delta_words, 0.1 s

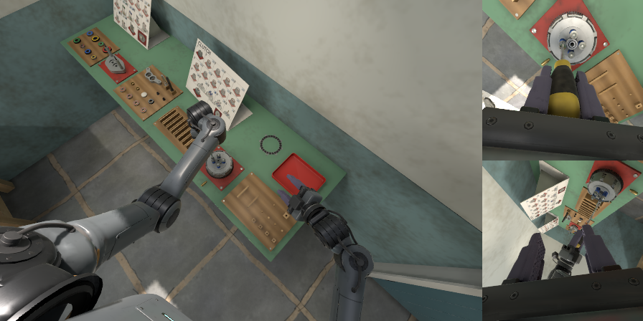R 153 704 208, -38 54 75, -44 61 -66, 52. L -135 802 418, -1 100 0, 99 1 -10, 31. Base. Head 31 67. Camera 1838, 0 92 39, 100 0 0

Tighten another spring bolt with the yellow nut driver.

R right 0 tipaway 0 L left 1 cw 20 close 31 B500500500 E499500
